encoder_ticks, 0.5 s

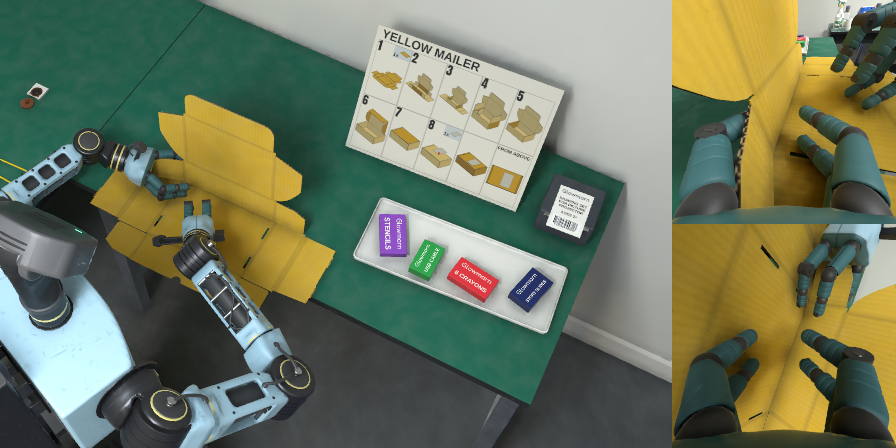R joints 55 14 -82 105 25 -55 41, 435 164 50, 46 62 -64, 37 52 77, 45, tips 19 -35 132, 19 26 131, -19 26 131, -19 -37 132. L joints -12 39 10 96 112 -60 5, 480 277 30, 56 -78 -27, -82 -57 -6, 33, tips 19 23 131, 19 -26 131, -19 -22 131, -19 23 130. Torso joints 617. Base. Camera -66 -714 1692, 37 35 -86, 74 -68 4
2668,2207,1111,3243,2337,1418,2512,45,19,-35,132,19,26,131,-19,26,131,-19,-37,132,1917,2487,2162,3141,3320,1371,2106,33,19,23,131,19,-26,131,-19,-22,131,-19,23,130,617,0,0,2048

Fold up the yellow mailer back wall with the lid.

2605,2453,1064,3616,2285,1409,2502,29,19,-25,131,19,26,131,-19,25,131,-19,-26,131,1919,2481,2155,3130,3311,1376,2096,17,19,24,131,19,-18,130,-19,-22,130,-19,23,132,616,0,0,2048
